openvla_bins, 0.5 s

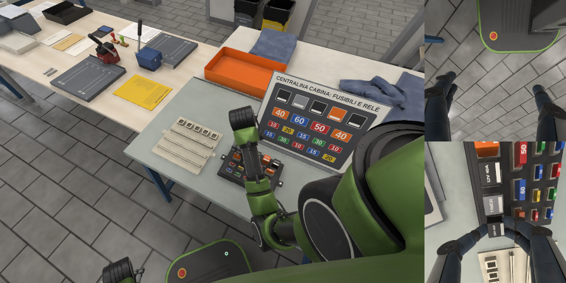R 119 19 836, -5 62 79, -48 67 -56, 21, tips 0 -19 144, 12 20 146, -12 20 146. L -272 577 740, -4 53 85, 24 83 -51, 126, tips 0 75 145, 12 -74 147, -12 -74 147. Base. Head -21 56. Camera 1566, 0 -56 -83

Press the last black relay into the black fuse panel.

128 123 122 128 128 128 58 128 104 137 128 150 136 128 149 136 128 128 128 128 128 128 255 128 128 128 128 128 128 128 128 128 128 128 128 128 128
